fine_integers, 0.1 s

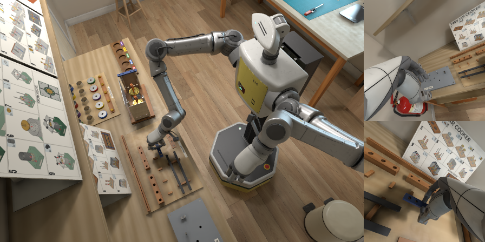R 641 -33 899, 0 0 -100, 99 -14 0, 4, tips 17 36 122, 21 64 123, 7 48 68, -11 47 60. L 426 362 1254, 0 0 -100, -96 -26 0, 35, tips 14 -25 134, 26 -77 136, 7 -77 135, -11 -43 71. Base. Camera 659 554 2061, -15 -50 -85, -90 42 -8
64142,-3315,89890,-23646,-20641,19,374,1732,3611,12193,2062,6377,12306,708,4834,6762,-1067,4708,6018,42641,36190,125444,24966,-19037,80,3545,1436,-2512,13435,2580,-7679,13566,733,-7673,13517,-1066,-4342,7119,0,0,0

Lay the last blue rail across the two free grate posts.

64187,-4453,94096,-24353,-19803,40,0,2132,5911,11193,2277,4202,11032,708,4836,6753,-1066,4716,6020,42618,36199,125435,24977,-19037,64,3511,1384,-2514,13431,2578,-7594,13564,732,-7675,13514,-1064,-4341,7128,-6,8,3
